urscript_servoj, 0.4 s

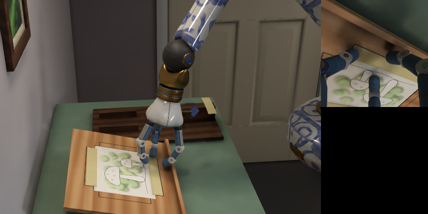R joints 35 41 34 109 -33 25 -61, 565 -43 852, 26 10 -96, 17 97 14, 44, tips 0 -34 149, 24 14 147, -24 14 146. Torso joints 525. Camera 863 929 1472, -28 -86 -43, -95 31 -1
servoj([0.6140, 0.7162, 0.5924, 1.8966, -0.5832, 0.4298, -1.0585])
rq_move(177)
set_thumb([0.000, -0.034, 0.149])
set_index([0.024, 0.014, 0.147])
set_middle([-0.024, 0.014, 0.146])
set_torso([0.525])

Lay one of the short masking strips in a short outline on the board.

servoj([0.6244, 0.5171, 0.5512, 2.0428, -0.6744, 0.3968, -0.9569])
rq_move(181)
set_thumb([0.000, -0.029, 0.147])
